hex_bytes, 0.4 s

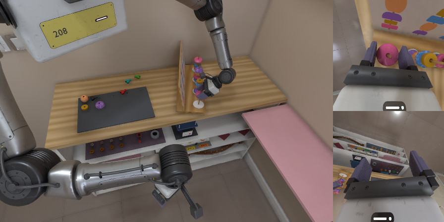R 26 598 195, 0 100 0, -73 0 -69, 94. L 194 724 747, -67 74 5, 7 0 100, 53. Base. Camera 1679, 1 76 65, 100 -1 0

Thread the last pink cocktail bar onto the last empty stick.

800800800800800800000621806A0B80080080075A800800800
